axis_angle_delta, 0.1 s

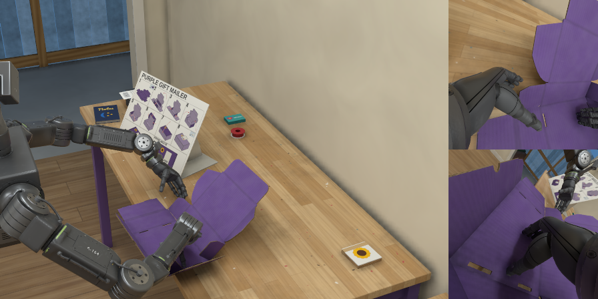R 510 -59 793, 6 0 -100, 4 100 0, 74, tips 12 -4 105, 17 81 107, 3 83 104, -10 84 102, -23 80 90. L 589 206 847, -20 -85 -48, -87 -7 48, 81, tips 12 10 103, 18 -89 104, 3 -89 105, -10 -90 102, -23 -85 87. Base. Camera -14 -1616 2118, 35 79 -50, 92 -40 0

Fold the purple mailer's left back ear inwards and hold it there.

right position: -0.1 -0.1 -1.6; rotation: -0.95 0.31 -0.01 1.9; gripper: 5.8; thumb: 0.1 1.2 0.1; index: 0.1 0.0 0.0; middle: 0.0 -0.3 0.1; ring: 0.0 0.0 0.0; little: -0.1 0.3 -0.1
left position: -2.4 -2.6 -0.2; rotation: 0.65 -0.75 -0.14 2.8; thumb: 0.0 0.0 0.0; index: 0.0 0.0 0.0; ring: 0.0 0.1 0.0; little: -0.1 -0.2 -0.1
base: 0.0 0.0 0.0
